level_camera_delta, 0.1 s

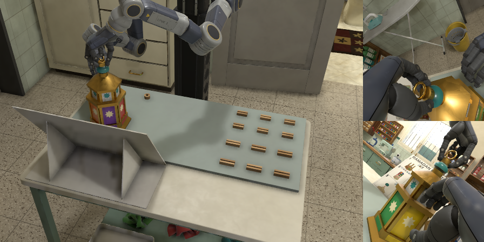R -283 830 1291, 18 72 -67, 19 -69 -69, 50, tips 14 15 124, 21 79 125, 4 79 125, -12 80 122, -27 82 109. L -264 699 1182, 0 100 0, 100 0 4, 19, tips 14 -30 125, 24 -65 125, 6 -63 125, -10 -41 57, -22 -41 52. Base. Camera 1813, 0 63 78, 100 -1 0

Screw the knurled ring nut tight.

R500500500500500500501t500500500i500500500m500500500r500500500 L501500501500457500506t501503499i500495500m500497499r500500500l501500500 B500500500
